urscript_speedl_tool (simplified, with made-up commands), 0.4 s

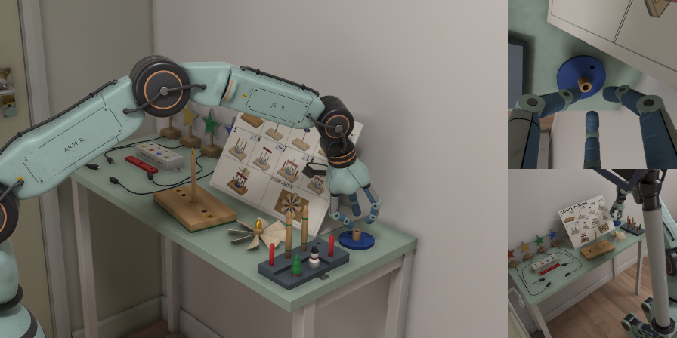R 237 663 1364, 30 94 18, 81 -35 47, 31, tips 0 -24 147, 20 12 147, -20 11 147. Base. Camera 724, 1 38 93, 100 -2 0

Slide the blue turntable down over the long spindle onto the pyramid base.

speedl(in_tool([0.001, -0.027, 0.071, 0.02, 0.01, 0.01]), a=5)
rq_move(210)
set_thumb([0.000, 0.013, 0.000])
set_index([-0.010, -0.005, 0.000])
set_middle([0.010, -0.005, 0.000])
set_base([0.000, 0.000, 0.000])
